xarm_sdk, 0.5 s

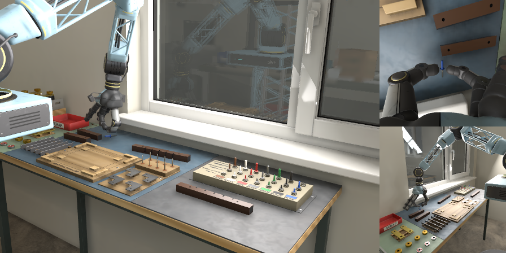R 676 204 36, -10 11 -99, 28 96 8, 15, tips 0 -20 158, 30 124 157, 0 18 161, -30 124 157. Camera -449 -945 509, 80 53 -27, 55 -83 2
arm.set_servo_cartesian([675.8, 204.1, 36.1, 175.4, -7.3, 164.2])
arm.set_gripper_position(82)
arm.move_thumb(0.0, -20.0, 158.2)
arm.move_index(30.3, 124.4, 157.1)
arm.move_middle(0.0, 18.0, 160.6)
arm.move_ring(-30.3, 124.5, 157.1)

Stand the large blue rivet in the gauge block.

arm.set_servo_cartesian([675.1, 206.6, 7.7, 175.5, -7.3, 162.2])
arm.set_gripper_position(83)
arm.move_thumb(0.0, -20.3, 158.2)
arm.move_index(30.3, 124.2, 157.2)
arm.move_middle(0.0, 18.0, 160.5)
arm.move_ring(-30.3, 124.7, 156.9)
